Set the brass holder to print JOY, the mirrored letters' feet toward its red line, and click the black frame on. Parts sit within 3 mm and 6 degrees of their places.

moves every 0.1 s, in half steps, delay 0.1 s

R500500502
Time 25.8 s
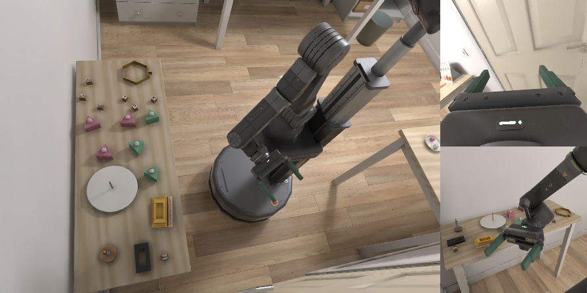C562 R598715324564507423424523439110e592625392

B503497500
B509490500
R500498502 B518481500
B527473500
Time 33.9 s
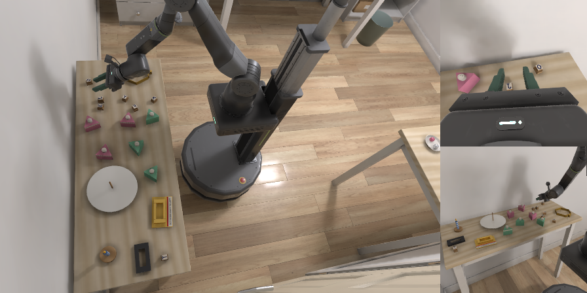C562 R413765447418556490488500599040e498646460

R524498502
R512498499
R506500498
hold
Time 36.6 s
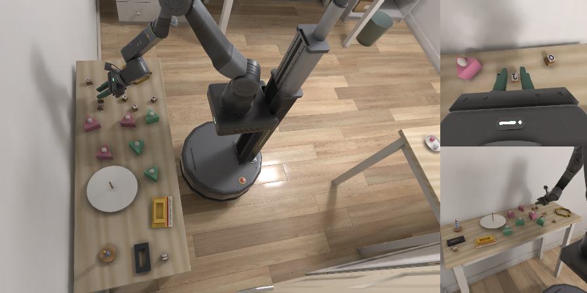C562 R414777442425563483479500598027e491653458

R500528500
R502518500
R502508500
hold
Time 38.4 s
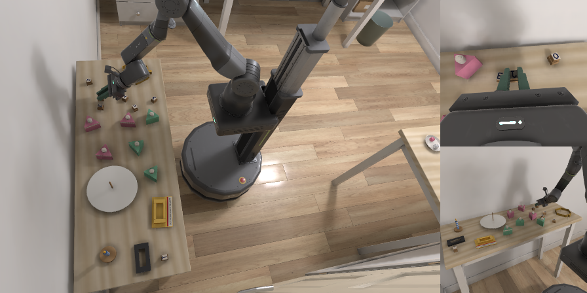C562 R414776440425563482477500597016e491652458

R541442435498498494500
R546454424499502492500
R553466420499504490500
R553474418499504488500
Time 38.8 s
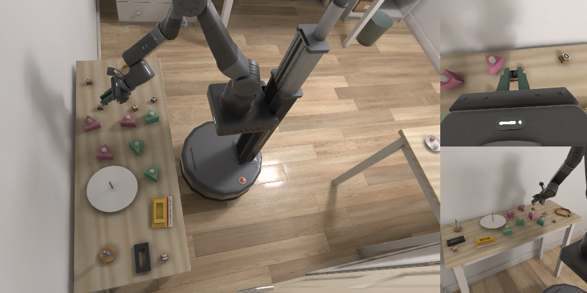C562 R424765426428567482478502597016e503641448

R555480416501502488500
R555486416501502490500
R555490416501502490500
R555492416503502492500
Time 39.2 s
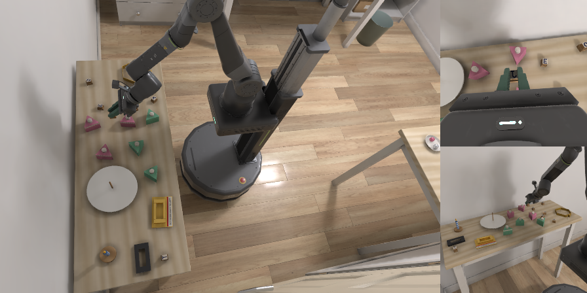C562 R435760407433573484480503598016e513634437

R557494416502502494500
R557496416502502496500
R555498416504502496500
R553498416504502498500
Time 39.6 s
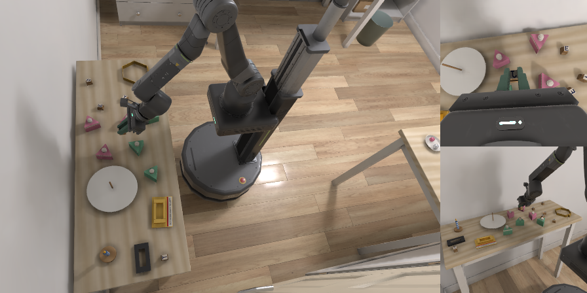C562 R448759388436576487482502598016e521632425

R555500418504504500500
R555502418
R553502418502502502500
R553502420502504504500
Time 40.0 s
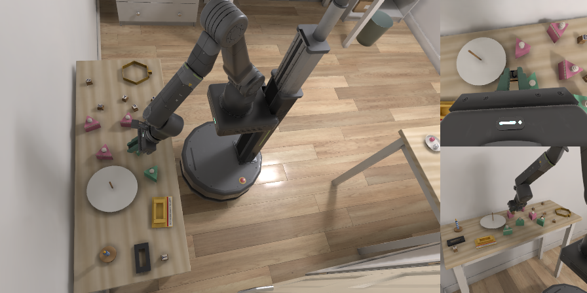C562 R460760370436576491484499599016e527633413

R555504420502504506500
R555506418499504508500
R553508420499504510500
R553512420499504512500
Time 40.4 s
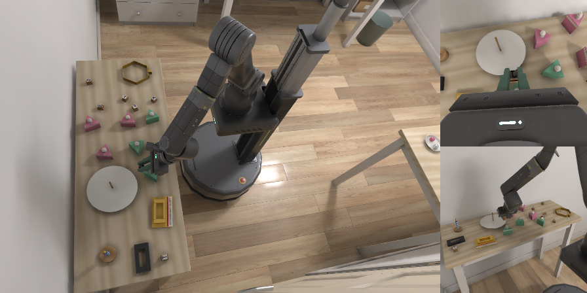C562 R472761351432573494488497599016e533636400

R551514420497506512500
R550520424495506512500
R548526428495504512500
R541532437497500508500
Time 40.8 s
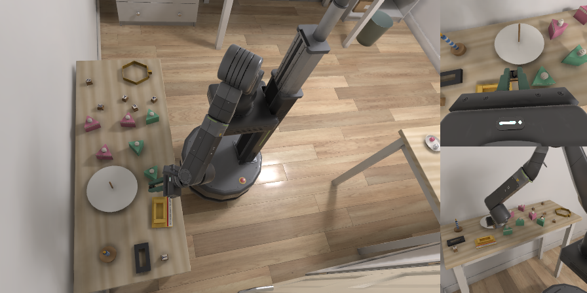C562 R485766331424565495493499600016e542646381

R532538450498496504500
R521536470496496502500
R511530485
R504520496
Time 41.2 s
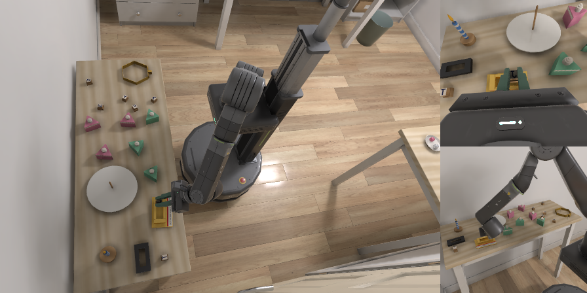C562 R489773324423564493491500600016e544652373

R502510502
R502502502
hold
hold
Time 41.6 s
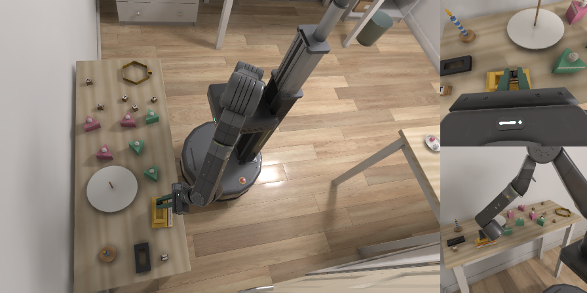C562 R490776323423564493491500600016e544655371

hold
hold
hold
R500498506
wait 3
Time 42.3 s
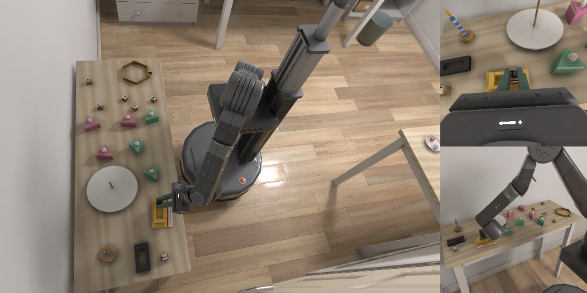C562 R490776324423564493491500600016e544654372

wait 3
R500502502500500502500
R500504502
R500506500
R502508500
R502508500
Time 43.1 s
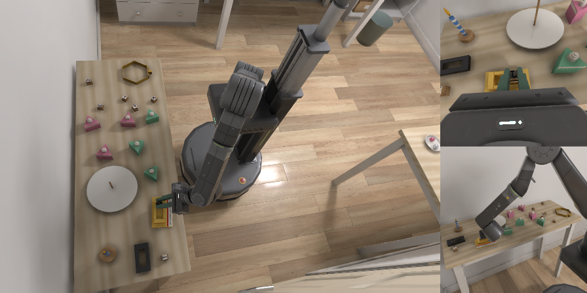C562 R490777323423563493491500600016e544655371

R500508502
R500508502
R500510502
R500508502
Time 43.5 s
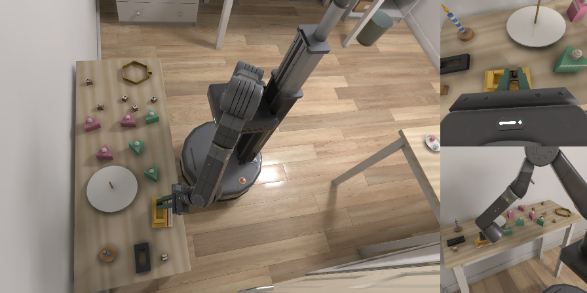C562 R490779323423563493491500600016e544657369

R500506502
R500506502
hold
hold
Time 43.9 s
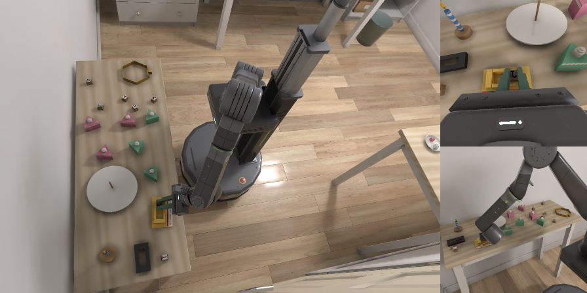C562 R490780323423563493491500600016e544658368

R500498502
hold
hold
hold
R500498502500500500516
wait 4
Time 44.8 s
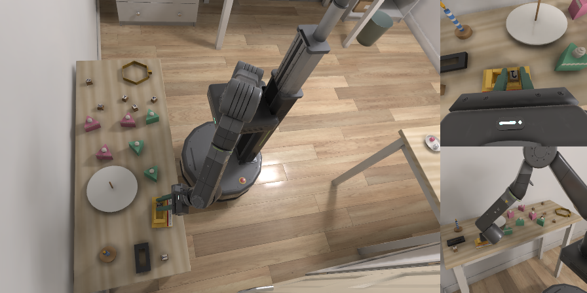C562 R490780323423563493491500600032e544658369

hold
R502496502
R502490502
R495476510500500500512
R484454527500502500500
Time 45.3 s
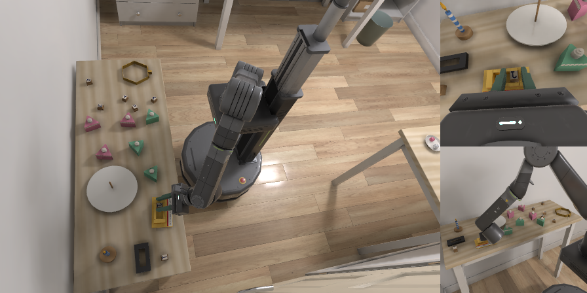C562 R490779323423563493491500600032e544657369

R472440548500504500500
R461442565500510502500
R451454580500516502500
R447466586500520500500
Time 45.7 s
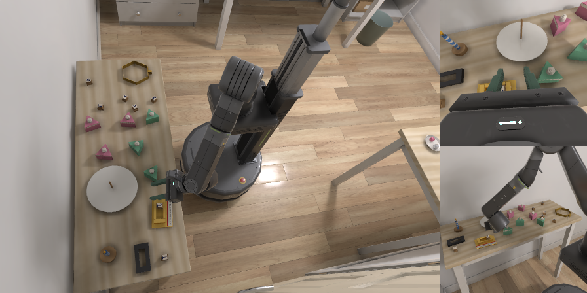C562 R482767335422563497496500600044e542648379

R445472590500524500500
R444478592500526500500
R444484594500526500500
R442486592500526502500
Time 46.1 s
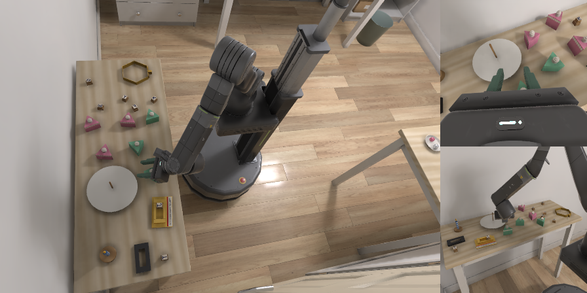C562 R468761357423563513517501599044e533642391

R444490592502524502500
R444492592502524500500
R444492594500526500500
R444492594500526502500
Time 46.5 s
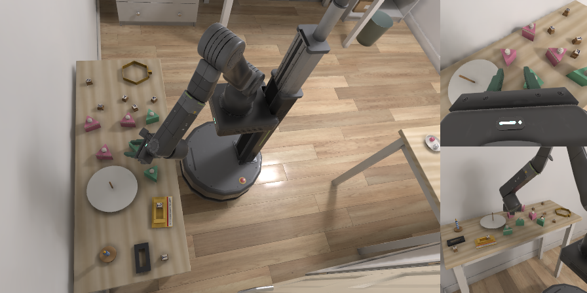C562 R455760378427563528535500594044e525641399

R444494592500524502500
R445498590500524500500
R444498592500526500500
R444498592500526500500
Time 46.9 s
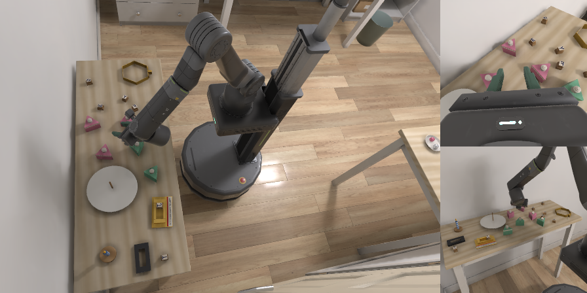C562 R443759395433563539551500586044e518641406

R446500592502524500500
R447500590502524502500
R447500590500524502500
R445502590500524500500
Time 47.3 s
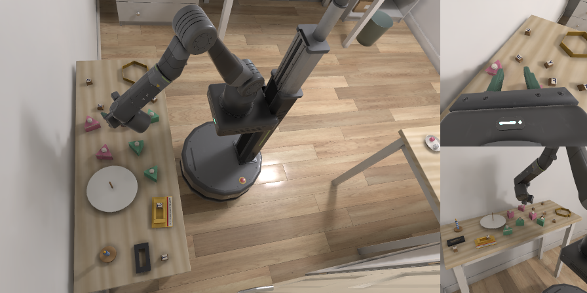C562 R430760415441562552566500575044e509644414

R445504590500524500500
R447504588500524502500
R447506588502524502500
R447508588502524500500
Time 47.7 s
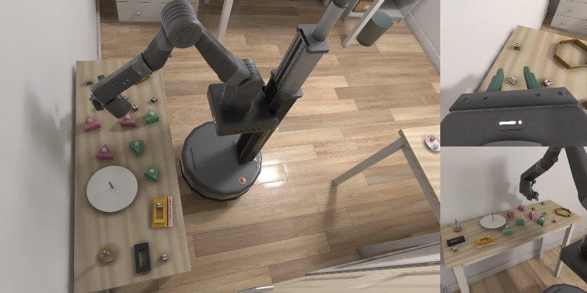C562 R417761435452562562579500561044e499648423

R447510588500524500500
R449514586500520500500
R451520580500516500500
R458524569500510502500
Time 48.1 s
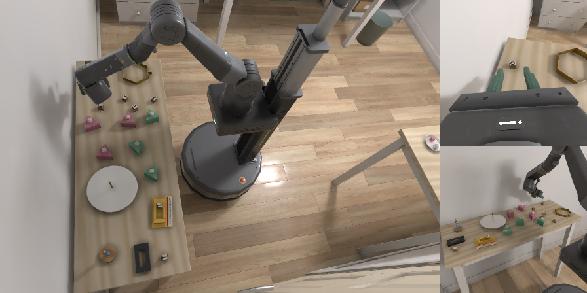C562 R405764454464562569588499547044e489657432

R468526554502504502500
R479526534
R491524517
R497514508
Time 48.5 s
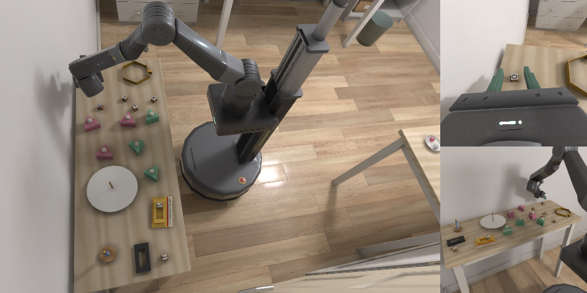C562 R398771465466561571590500544044e482664438

R500506502
hold
hold
hold
hold
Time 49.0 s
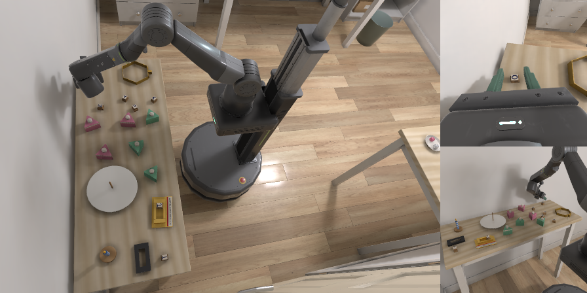C562 R398772465465561571590500544044e480666438

hold
R502498498
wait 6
R502504504
R500512506
R499526508498502500500
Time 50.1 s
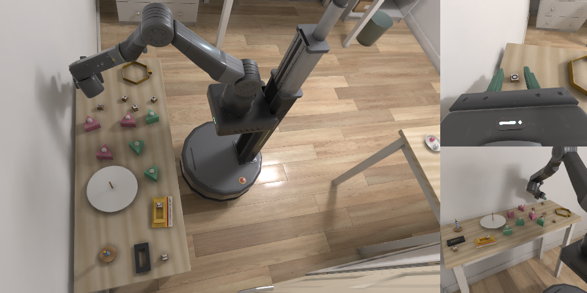C562 R398773465465561571590500544044e480666438

R499536510
R500536506
R500528500
R502516498
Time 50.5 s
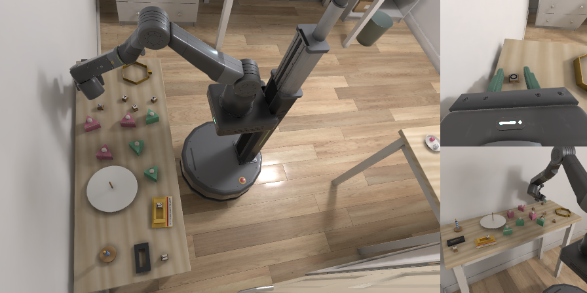C562 R397780467466562571590500543044e477671439

R502506500
R502502500
hold
R502498500500500500460
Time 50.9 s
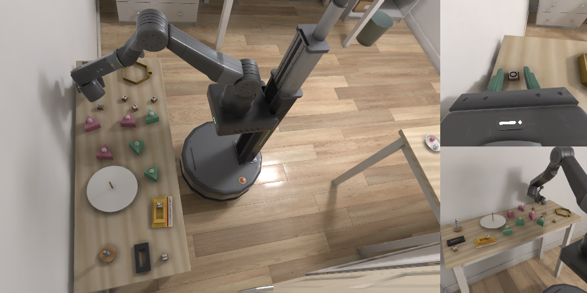C562 R397782467466562571590500543044e476673439

R502498500500500500460
R502498500500500500460
hold
R502498498500500500473
hold
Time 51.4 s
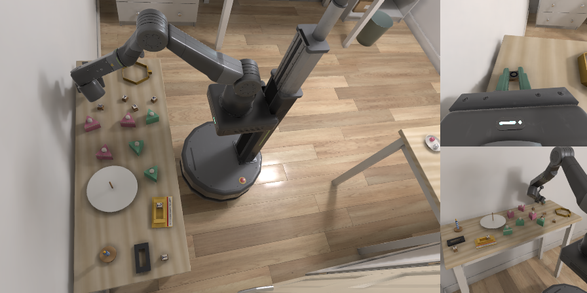C562 R397782467466562571590500543018e476673439

hold
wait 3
R502490500
R504478496
R513456483500496498500
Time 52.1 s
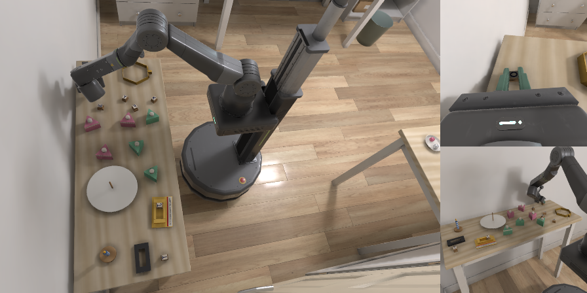C562 R397782467466562571590500543018e476672439

R523438464500490498500
R535438445500480496500
R544450433500472494500
R544462431500468494500
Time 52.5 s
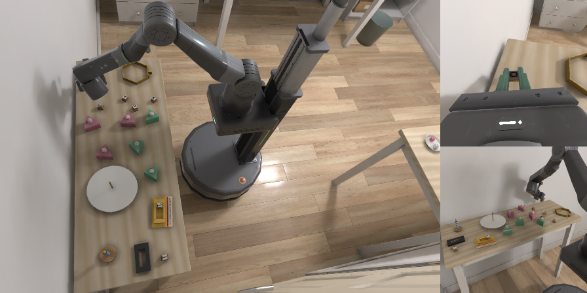C562 R402771460461563568586498551018e484661436

R541472435500466494500
R541480439498464494500
R539484439498464494500
R539486439498464494500
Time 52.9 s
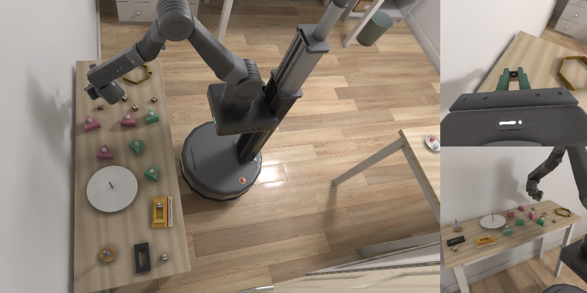C562 R411764445448565556569494572018e495650431

R539488439500464494500
R541490439498464494500
R539490439498464496500
R539490439498464496500
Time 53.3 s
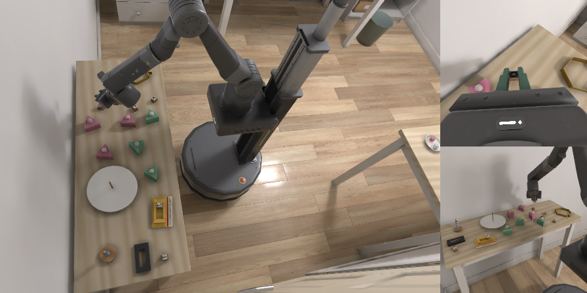C562 R421761429436568537543492590018e506641428

R541492437498464496500
R541494437498464496500
R539496439498464496500
R539496439498464496500
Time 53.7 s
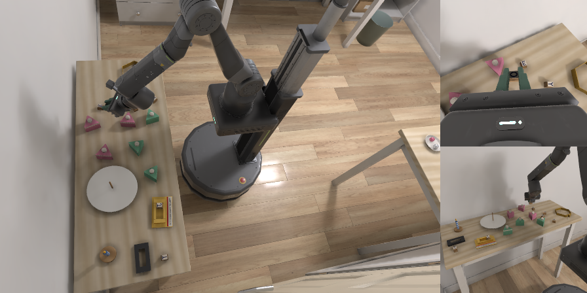C562 R429760417431570520520492598018e512637426

R541496437498464498500
R541496437498464498500
R541496437496464498500
R541498437496464498500
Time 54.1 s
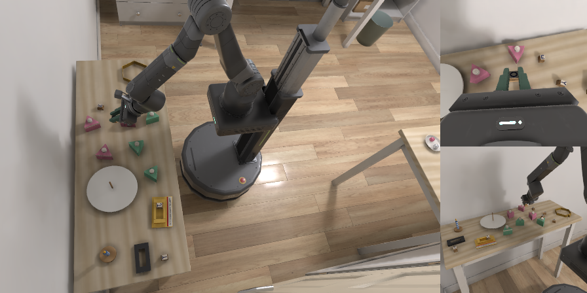C562 R438759403430571500492492599018e518634425

R541498435498464498500
R541500437498464498500
R541500437496464498500
R541500437496464498500
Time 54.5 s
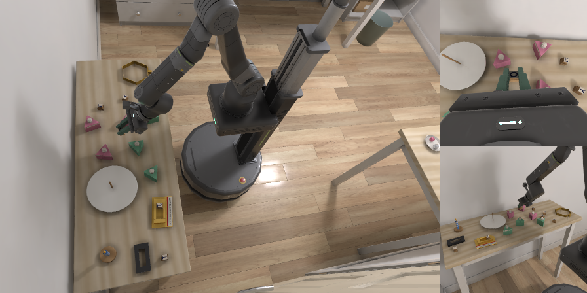C562 R447759388434572480465494593018e522632423

R541500437496462500500
R541500437496462500500
R543500437496464498500
R543502435496464498500
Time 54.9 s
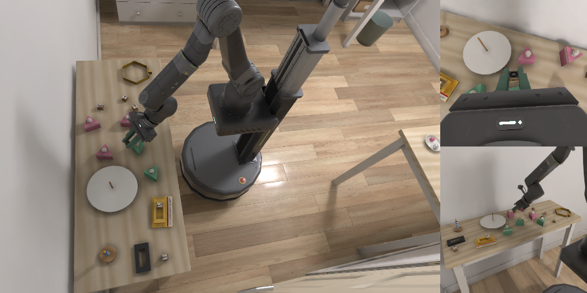C562 R457759372445572458437497578018e525632419

R541502435496464500500
R539502437494464500500
R541502437494464500500
R541502437494464500500
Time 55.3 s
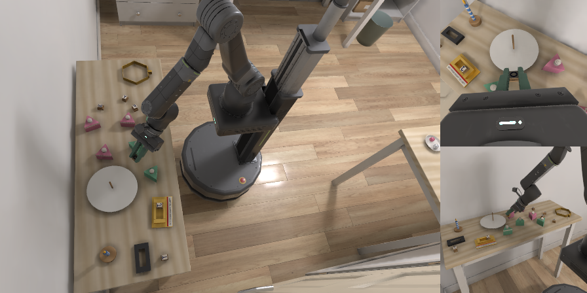C562 R465760359457571444420500560018e524633416

R541502437494464500500
R541504439494464502500
R539506439494464502500
R541508437494464500500
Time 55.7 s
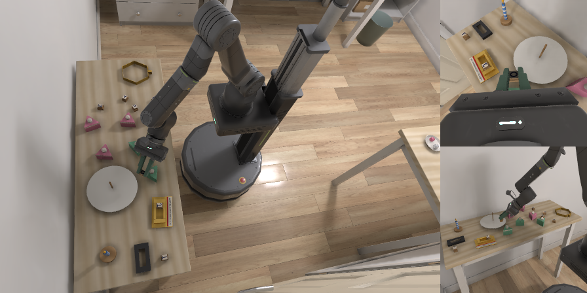C562 R474761345474568432407501536018e523636411

R541508437494464502500
R544512433492464501500
R546516431492466499500
R544522433494472502500
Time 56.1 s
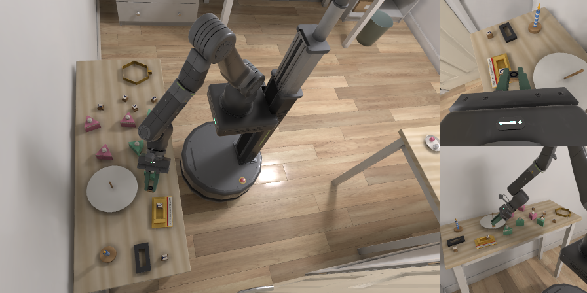C562 R484764330494565424400502509018e520641403

R539526443496480504500
R527528462498488502500
R516526479498494502500
R509516493
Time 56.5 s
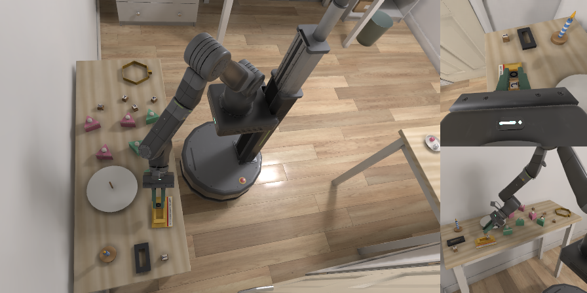C562 R492771317507563422400500492018e518650392

R504508498
hold
hold
hold
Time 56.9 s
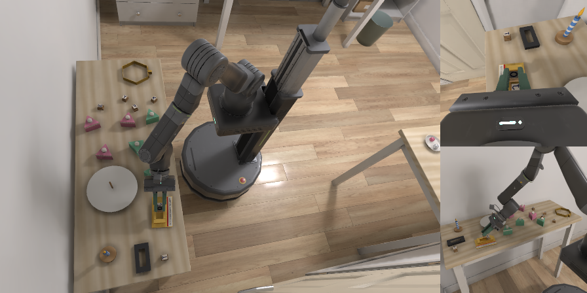C562 R493773316507562422400500491018e517651391

R500498502500498500500
hold
hold
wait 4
R502498506
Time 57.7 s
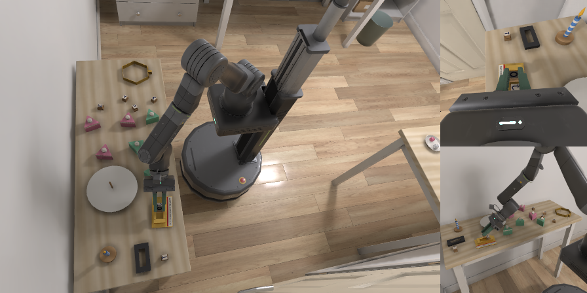C562 R492773316507562422400500490018e517651391

hold
hold
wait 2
R502500502
R502506504
